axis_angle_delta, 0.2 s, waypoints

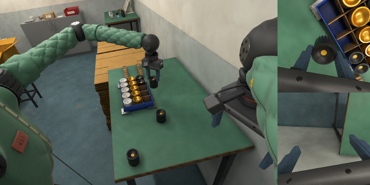R 654 -379 319, 0 0 -100, 0 100 0, 110. L 762 194 136, 0 -1 -100, -48 88 -1, 49. Base. Camera 396 -490 638, 29 74 -61, 89 -44 -12

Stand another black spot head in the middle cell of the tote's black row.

right position: -0.1 0.0 0.0; rotation: -0.91 -0.40 -0.03 0.1
left position: -2.7 3.6 0.0; rotation: 0.16 0.00 -0.99 3.1; gripper: 3.9
base: 0.0 0.0 0.0
